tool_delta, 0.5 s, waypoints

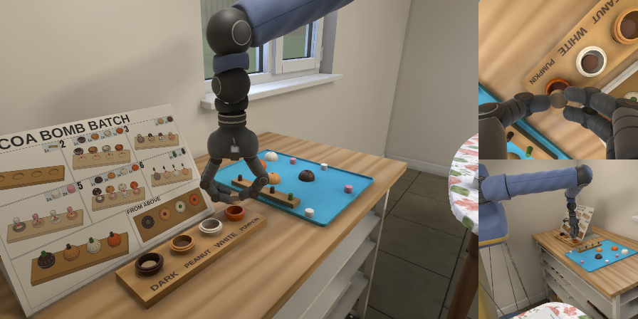R -16 347 618, 1 100 0, -100 1 -1, 16, tips 0 -21 159, 15 17 160, -15 18 160. Base. Camera 415, -1 37 93, 100 1 0

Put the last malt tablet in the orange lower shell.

R500501517500500500497t500502499i500499500m500498499 B500500500
